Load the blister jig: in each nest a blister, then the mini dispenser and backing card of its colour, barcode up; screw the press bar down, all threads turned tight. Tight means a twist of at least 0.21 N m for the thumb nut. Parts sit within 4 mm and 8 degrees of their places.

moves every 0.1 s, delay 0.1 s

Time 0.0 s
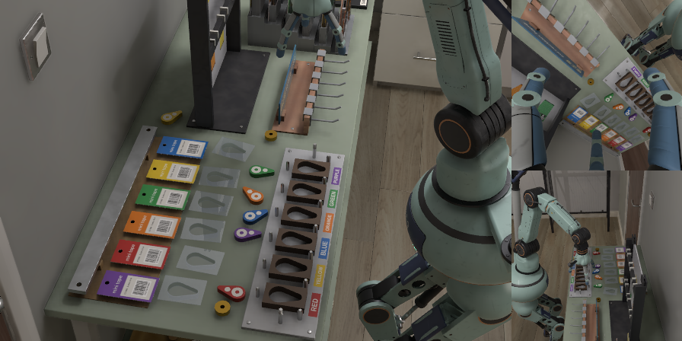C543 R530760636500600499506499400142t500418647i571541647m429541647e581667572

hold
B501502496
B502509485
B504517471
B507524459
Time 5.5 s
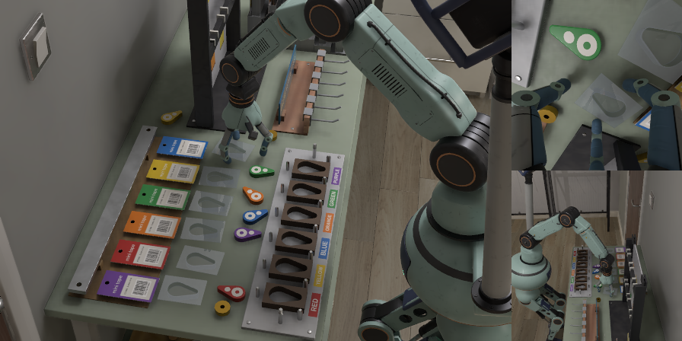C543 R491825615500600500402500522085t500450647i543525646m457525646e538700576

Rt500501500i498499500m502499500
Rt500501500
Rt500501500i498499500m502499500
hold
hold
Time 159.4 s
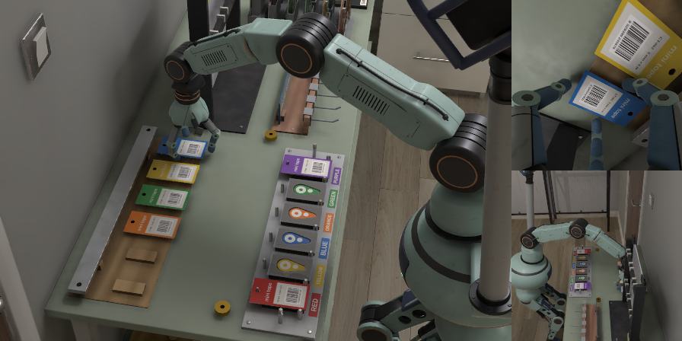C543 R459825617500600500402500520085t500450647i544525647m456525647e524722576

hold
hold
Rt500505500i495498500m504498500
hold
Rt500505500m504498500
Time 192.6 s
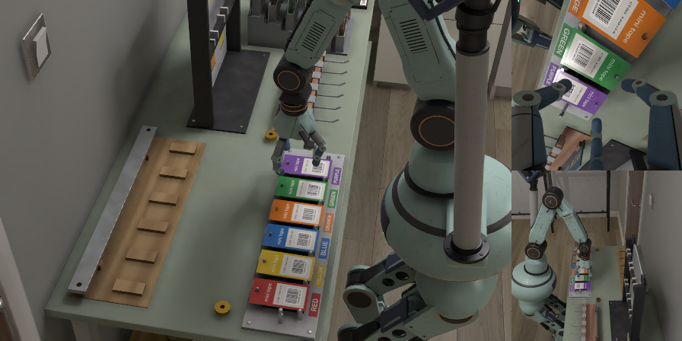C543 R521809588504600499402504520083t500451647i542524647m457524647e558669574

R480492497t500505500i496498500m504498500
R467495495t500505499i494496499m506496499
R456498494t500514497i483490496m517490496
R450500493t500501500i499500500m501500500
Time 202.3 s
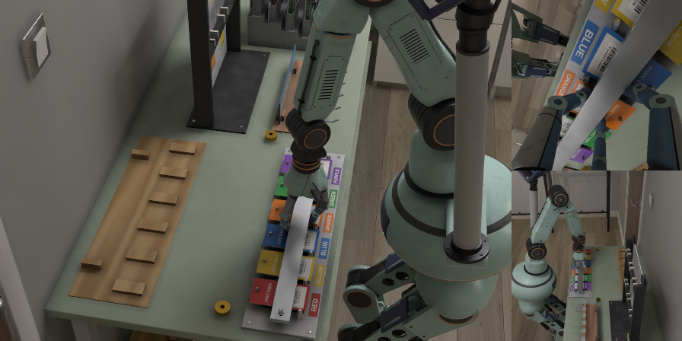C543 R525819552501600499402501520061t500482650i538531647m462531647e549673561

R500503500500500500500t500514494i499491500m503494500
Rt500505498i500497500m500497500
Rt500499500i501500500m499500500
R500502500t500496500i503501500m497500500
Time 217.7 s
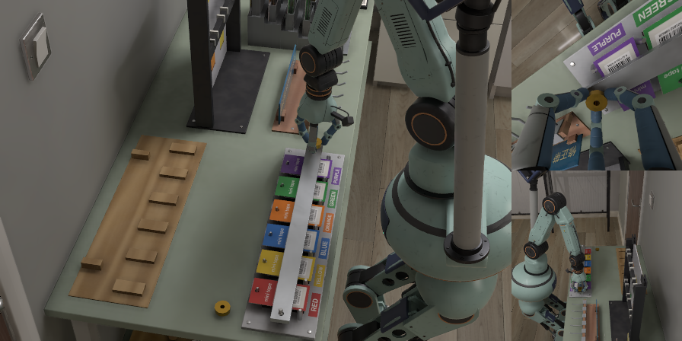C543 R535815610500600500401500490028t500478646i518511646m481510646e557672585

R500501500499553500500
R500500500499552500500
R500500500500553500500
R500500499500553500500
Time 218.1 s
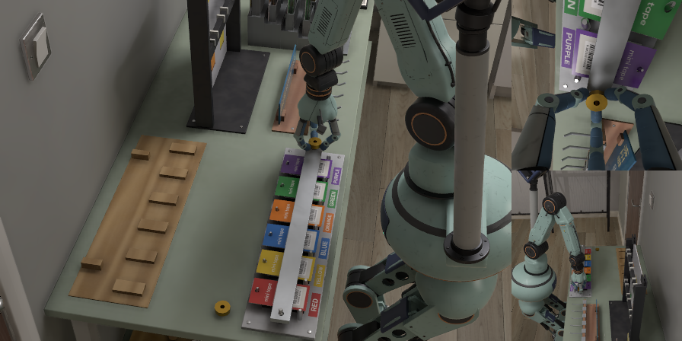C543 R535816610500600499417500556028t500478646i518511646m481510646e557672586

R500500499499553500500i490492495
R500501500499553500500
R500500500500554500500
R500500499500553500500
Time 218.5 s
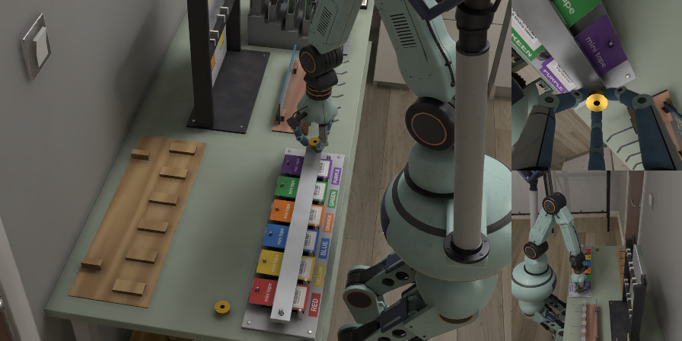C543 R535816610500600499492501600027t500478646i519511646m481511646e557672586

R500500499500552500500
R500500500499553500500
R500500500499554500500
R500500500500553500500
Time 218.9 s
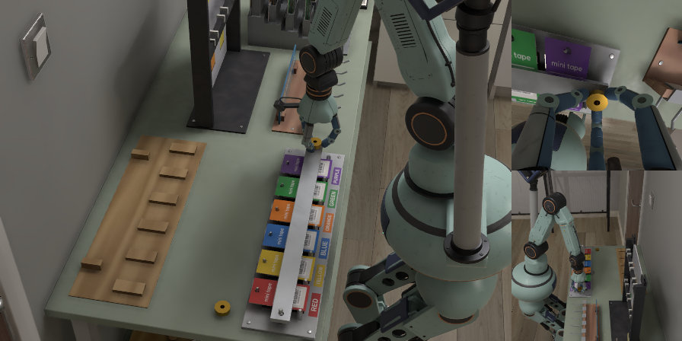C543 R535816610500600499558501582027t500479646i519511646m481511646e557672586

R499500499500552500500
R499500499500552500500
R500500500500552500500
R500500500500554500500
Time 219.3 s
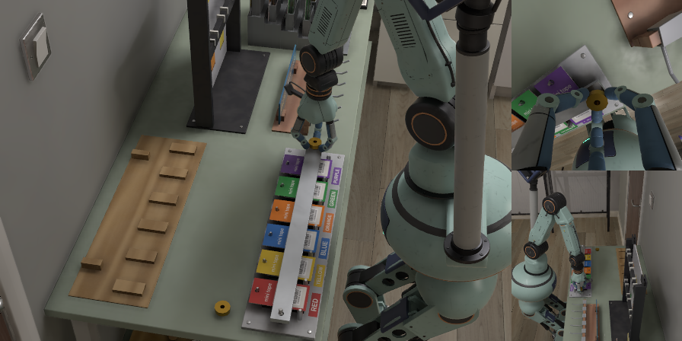C543 R535816610500600499598500517028t500479646i519511646m481511646e557672586

R500500500500553500500
R500500500499549500500
R500500500500531500500
hold
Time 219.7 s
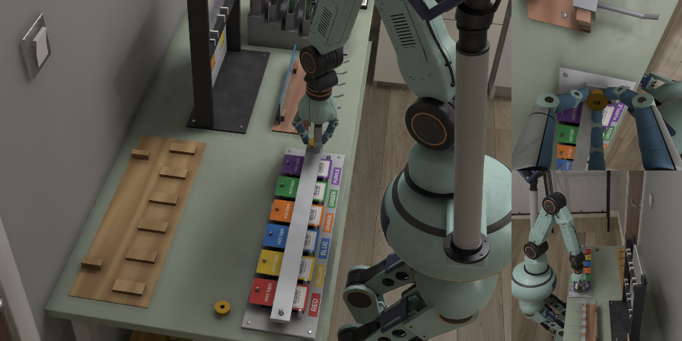C543 R535816610500600499583500444028t500478646i519511646m482511646e557672586

Rt500507498i491494496m508495497
Rt500506498i492495497m506496497
Rt500504499i494497498m505497498
R499500500500497500500t500502499i498499499m502499499
R500500500500491500500t500499500i501500500m499501500
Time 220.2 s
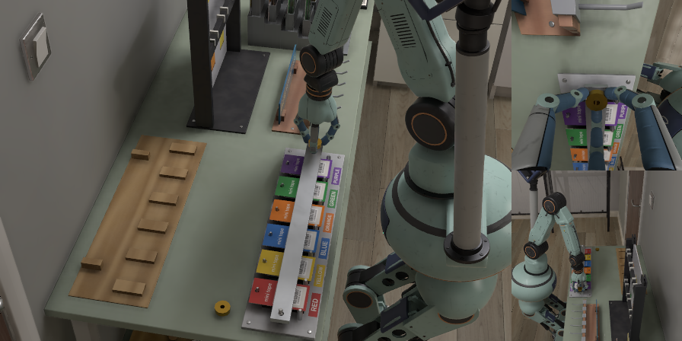C543 R535816610500600500576500436028t500478647i519511647m481511646e557672585

R500500500500473500500t500497500i503501500m498502500
R500500500500455500500t500496500i504501500m497502500
R500500500500447500500
R500500500500445500500t500498500i502502500m497501500
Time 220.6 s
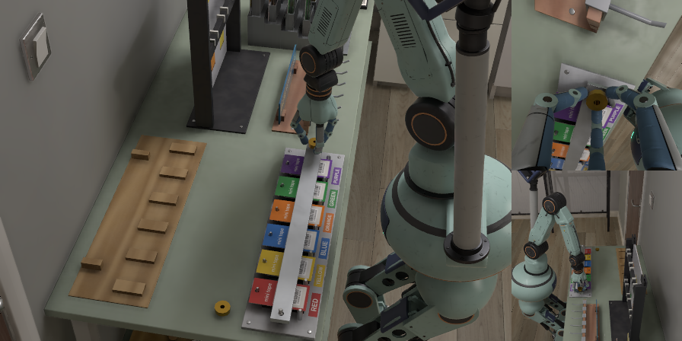C543 R535816610500600500595500469034t500475647i522512647m479512646e557672585

R500500500500444500500m498501500
R500500500500445500500t500499500
R500500500500445500500
R500500500500445500500
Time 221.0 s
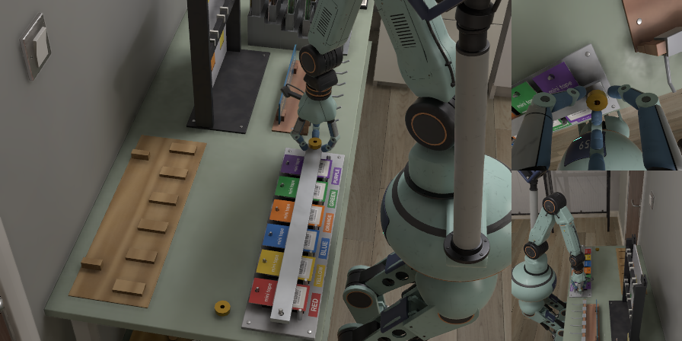C543 R535816610500600499582500557039t500473647i524514647m476514646e557672586

R500500500500445500500
R500500500500445500500
R500500500500445501500
R500500500500445501500
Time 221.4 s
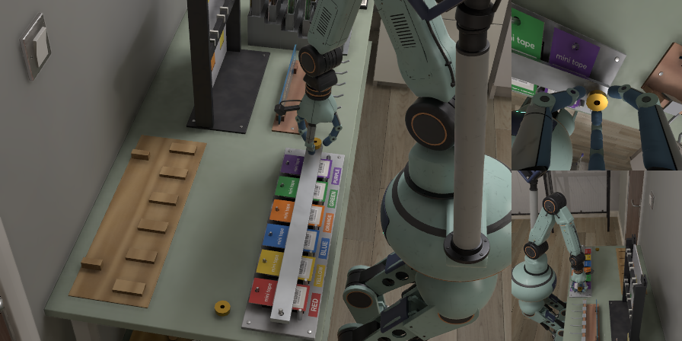C543 R535816610500600499514501599039t500472647i524514647m476514646e557672586

R500500500500444500500
R500500500500445500500
R500500500500445500500
R500500500500445500500
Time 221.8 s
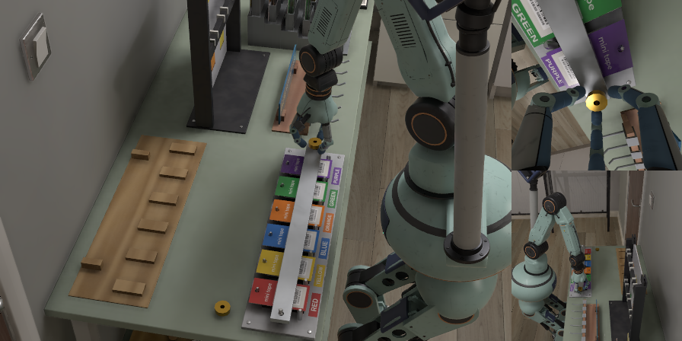C543 R535816610500600499444501583039t500472647i524514647m476514646e557672586

R500500500501445500500
R500500500501445500500
R500500500500444500500
R500500500500445500500
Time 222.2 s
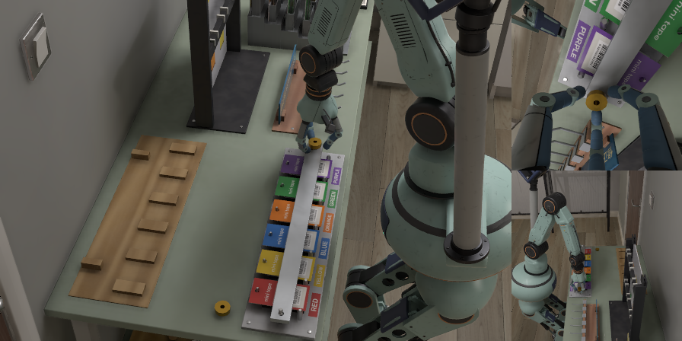C543 R535815610500600500401500515039t500472647i524514647m476514646e557672585

R500500500500445500500
R500500500500444500500
R500500500500444500500
R500500500500444500500
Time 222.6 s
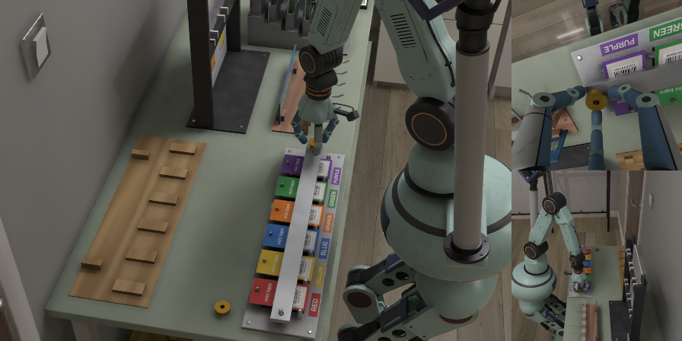C543 R535815610500600499422500438039t500472647i524514647m476514646e557672586

R500499500500445500500
R500500500501446500500
R500500500501445501500
R500500499500448500500
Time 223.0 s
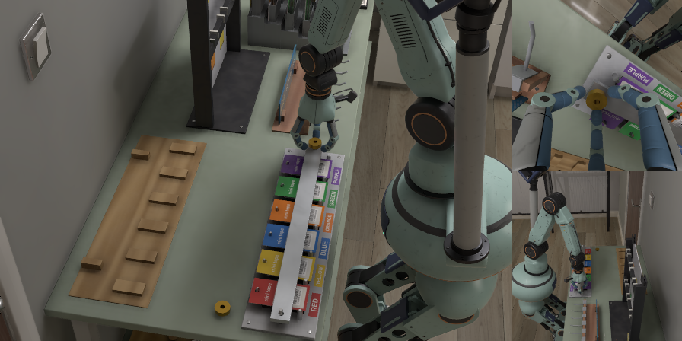C543 R535815610500600500493500400039t500472647i524514647m476514646e557672585

R500500500500467500500
R500500500
hold
hold
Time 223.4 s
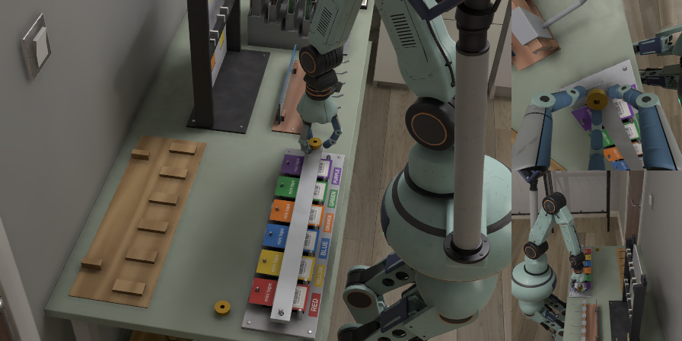C543 R535815610500600500541500409039t500472647i524514647m476514646e557672585

R500500500500500500500t500505500i496497500m504498500
hold
Rt500505500i495497500m504498500
Rt500504500i496498500m504498500
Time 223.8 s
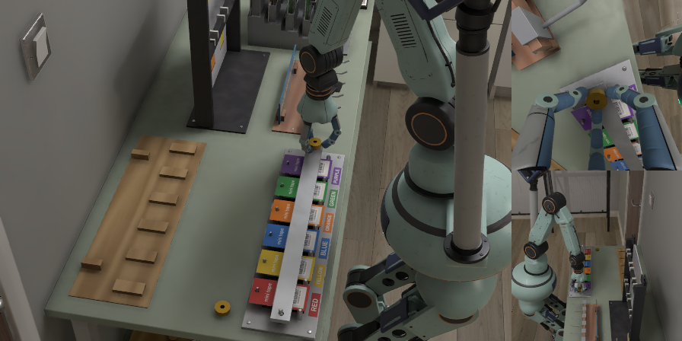C543 R535815610500600500541500409032t500476647i521512647m479512646e557672585

Rt500502499i497498499m502499499
Rt500505498i494496497m505497498
R500500500500504500500t500506497i493496496m506497497
R500500500500523500500i492496496m506496497
R500500500500544500500
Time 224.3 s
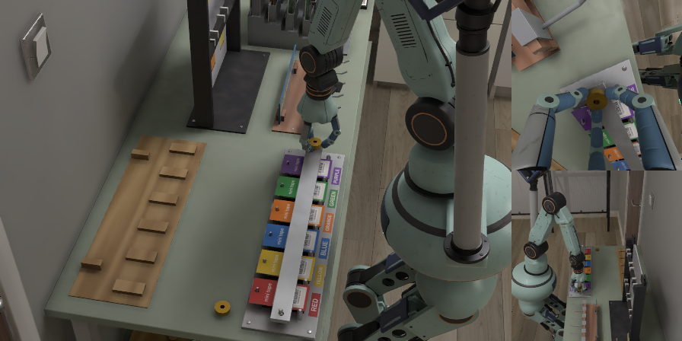C543 R535815610500600500535500406028t500478646i519511646m482511646e557672585

R500500500499554500500
R500500500499555500500t500507497i491495496m507496497
R500500500500556500500t500508497i491494496m508496497
R500500499500556499500i490494495m509495496
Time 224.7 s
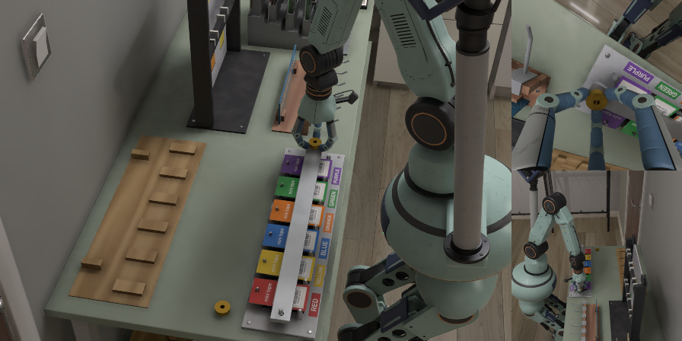C543 R535815610500600499459499409028t500478646i519511646m482511646e557672585

R500499499500556500500
R500500500500556500500
R500500500499556500500
R500499500499556500500
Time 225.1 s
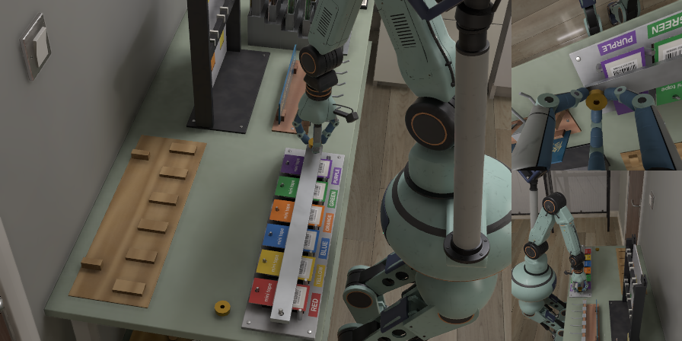C543 R535816610500600500408500460027t500478646i519511646m481510646e557672585

R500500499500556500500
R500500499500556500500
R500499499499556500500
R500499500499556500500i492493496
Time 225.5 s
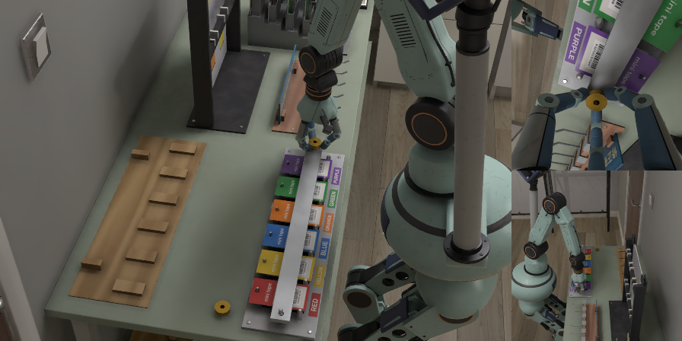C543 R535816610500600500409500542027t500478646i518511646m481510646e557672585

R500500500500556500500
R500500499500556500500
R500499499500555500500
R500500499500556500500
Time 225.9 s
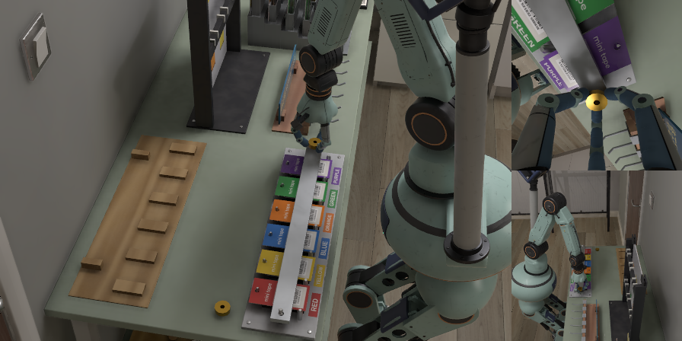C543 R535816610500600499469501595027t500479646i519511646m481511646e557672586

R499500499500557500500
R499499500499557500500
R500500500500556500500
R500500500500556500500
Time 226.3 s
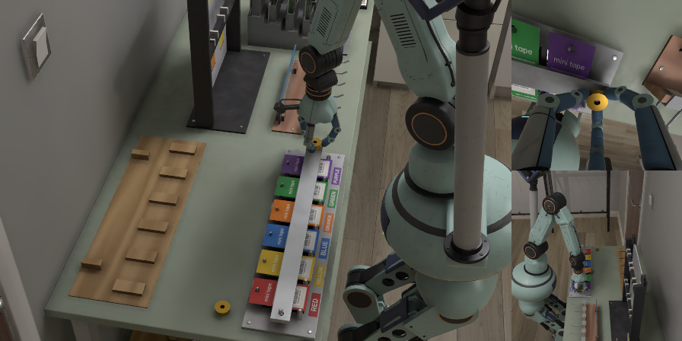C543 R535816610500600499550501586027t500479646i519511646m482511646e557672586

R499499500500555500500
R500500500500556500500
R500500500500556500500
R500500500500556500500
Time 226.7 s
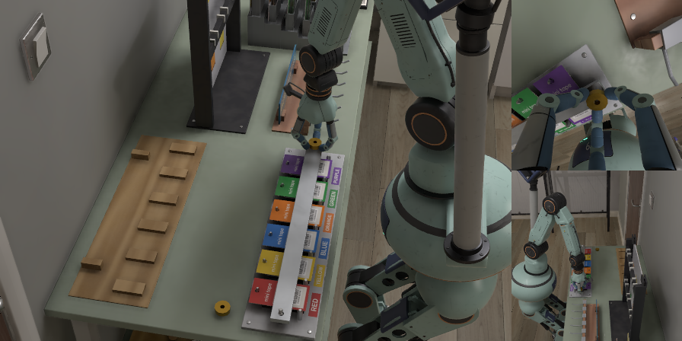C543 R535816610500600499598500520027t500479646i519511646m482511646e557672586

R500500500500556500500
R500500500500552500500
R500500500500533500500
R500500500500512500500
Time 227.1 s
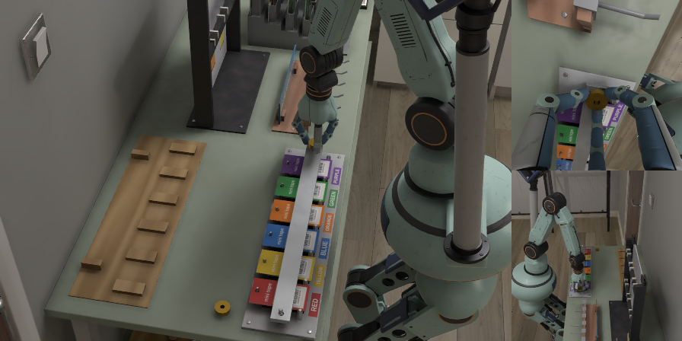C543 R535816610500600500582500443027t500478646i519510646m482511646e557672586

R500500500500502500500t500506497i492495496m506495497
Rt500505498i493496497m504496498
Rt500504499i495497498m503497499
R500499500500497500500t500502500i498499500m501499500
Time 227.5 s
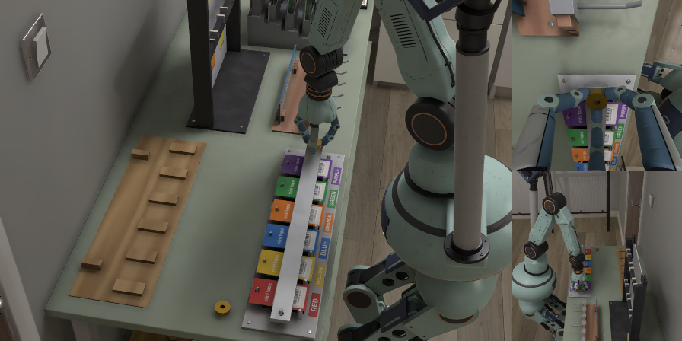C543 R535816610500600500576500434028t500478646i519511646m481511646e557672586

R500499500500491500500t500499500i501500500m500501500
R500500500500473500500t500497500i503501500m498502500
R500500500500455500500t500496499i504502499m497503499
R500500500500446500500
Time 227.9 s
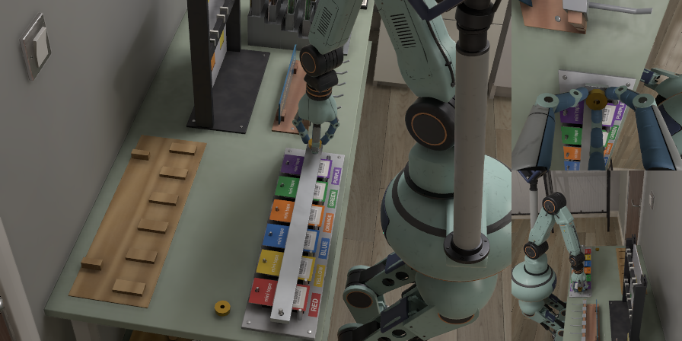C543 R535816610500600500587500450031t500476647i521512647m480512646e557672586

R500500500500445500500t500498500i502501500m498501500
R500500500500445500500m498501501
R500500500500444500500t500499501i501501501
R500500500500445500500
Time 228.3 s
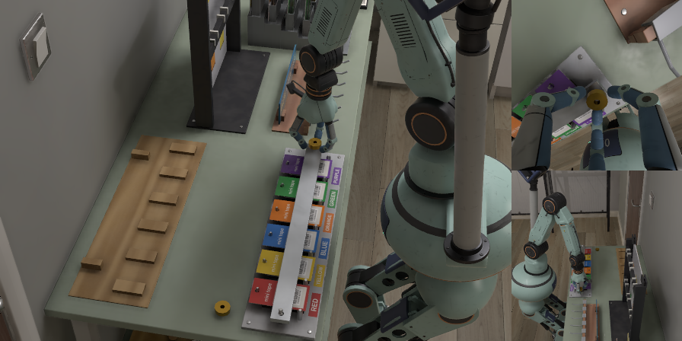C543 R535816610500600499596500529038t500473646i524513646m478514646e557672586

R500500500500445500500m499500500
R500500500500445501500
R500500500500445501500
R500500500500444500500
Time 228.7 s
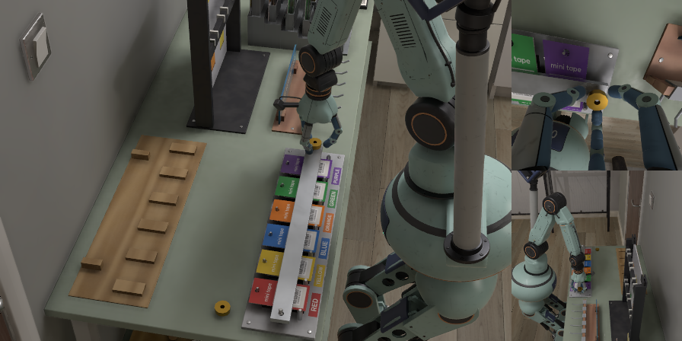C543 R535816610500600499544501590040t500472647i524514647m476514646e557672586

R500500500500444500500
R500500500500445500500
R500500500500446500500
R500500500500445500500
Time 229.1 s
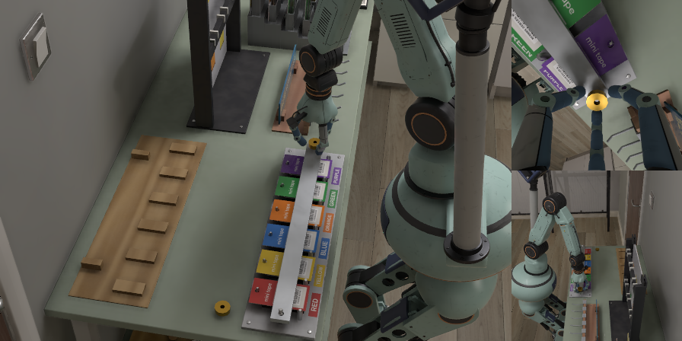C543 R535816610500600499463501593040t500472647i524514647m476514646e557672586

R500500500500444500500
R500500500500444501500
R500500500500445501500
R500500500501446500500
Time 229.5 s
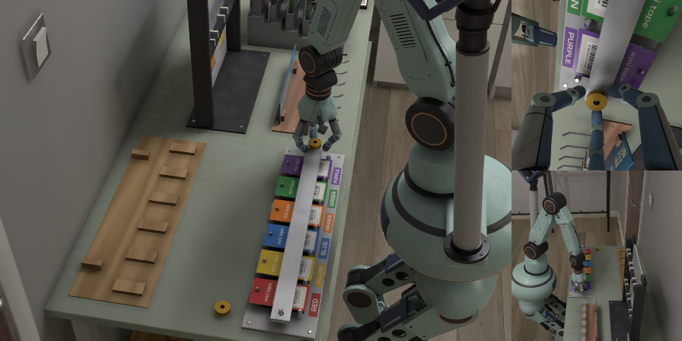C543 R535816610500600499403500526040t500472647i524514647m476514646e557672586

R500500500501444500500
R500500500500444500500
R500500500500444500500
R500501500500445500500
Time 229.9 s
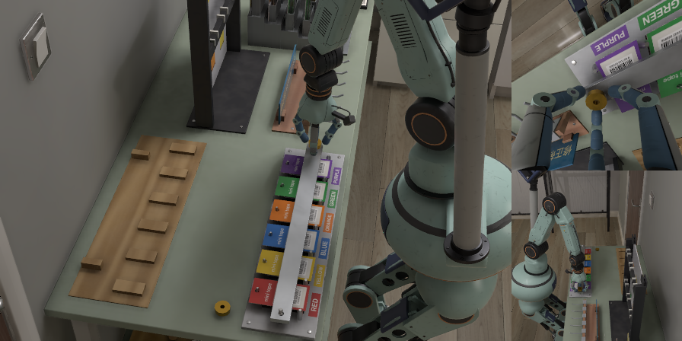C543 R535815610500600499416500446040t500472647i524514647m476514646e557672586

R500501500500445500500
R500500500500445500500
R500499500501445500500
R500500500501444501500
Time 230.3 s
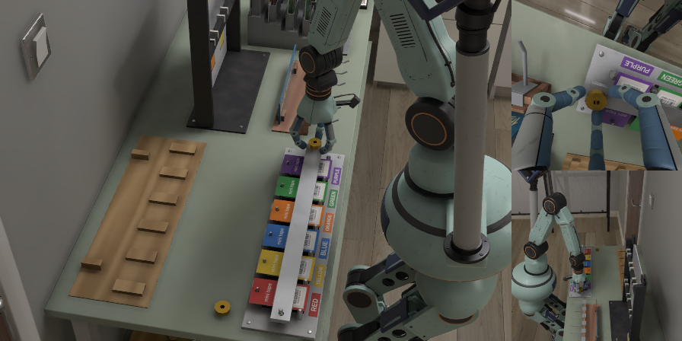C543 R535816610500600499472499404040t500472647i524514647m476514646e557672586

R500500500500448500500
R500500500500467500500
R500500500500488500500
hold
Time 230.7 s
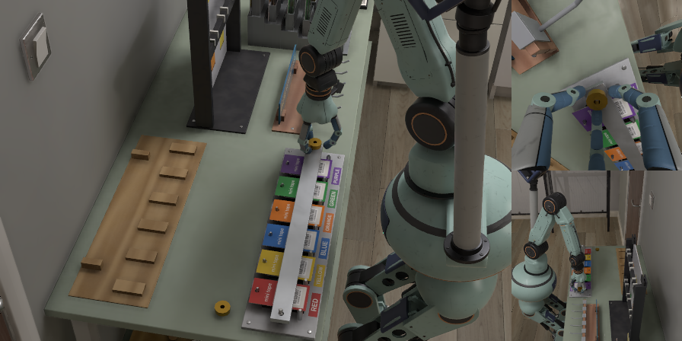C543 R535816610500600499540499408040t500472647i524514647m476514646e557672586

hold
Rt500506500i495497500m504498501
hold
Rt500506500i495497500m504497500
Rt500502499i498499499m502499499
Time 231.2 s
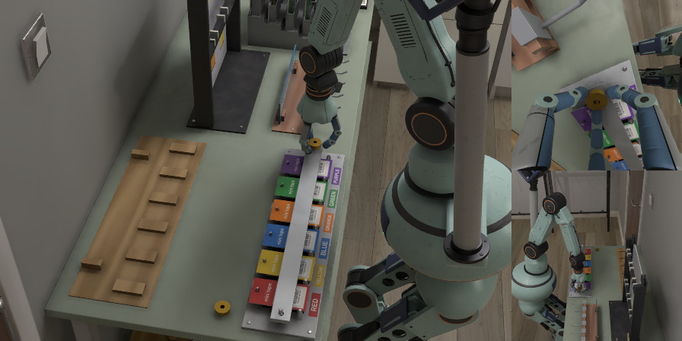C543 R535816610500600499541499409033t500477647i521512647m478513647e557672586

Rt500504498i495497497m505497497
Rt500506497i492496496m507496496
R500500499500503500500
R500500500500523500500t500507497i493496497
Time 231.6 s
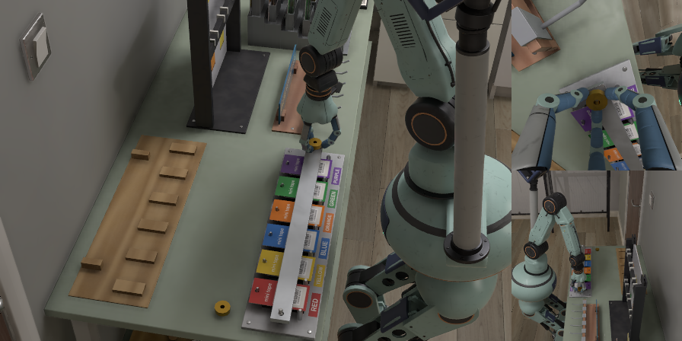C543 R535816610500600499541499409028t500478646i519511646m481511646e557672586

R500499500500544500500t500506498m506496498
R500499500500554500500t500507498i492495497m507496498
R500500499500556500500t500508497i491495496m508495497
R500500499499557500500t500509497i490494496m509494496
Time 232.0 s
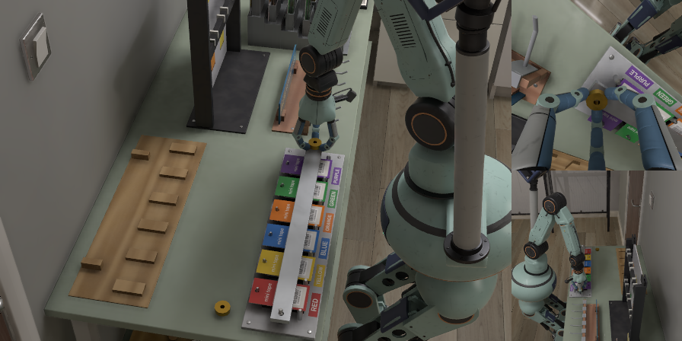C543 R535816610500600500478500402027t500478647i519511646m482511646e557672586

R500500500499556500500t500509496
R500500500500556500500
R500500499500556500500
R500500499500556500500
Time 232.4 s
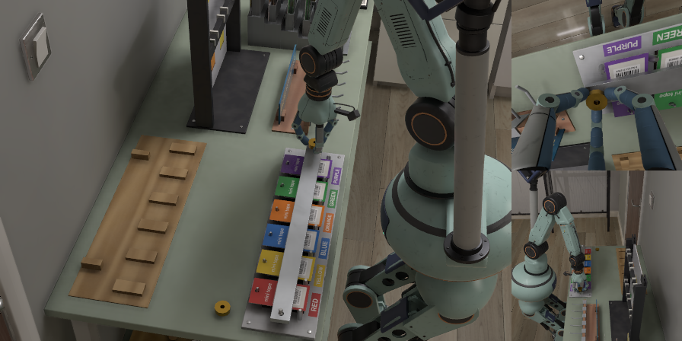C543 R535816610500600500408500460027t500478646i519510646m481510646e557672586

R500500500499556500500
R500500500499556500500
R500500499500556500500
R500500499500556500500
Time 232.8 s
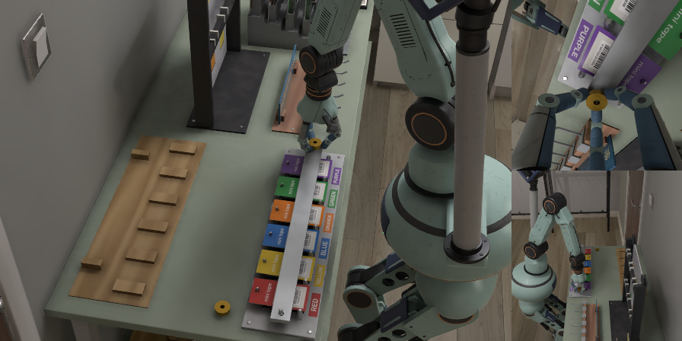C543 R535816610500600500405500532027t500479646i519511646m481510646e557672586

R500500500499556500500
R500500500499556500500
R500500499500557500500
R500500499500556500500
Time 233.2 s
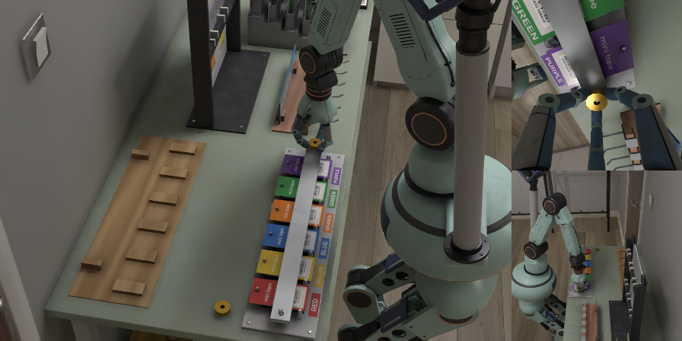C543 R535816610500600500470500595027t500479646i518511646m481511646e556672586

R500500500499556500500
R500500500499556500500
R499500500500555500500
R500500500500556500500
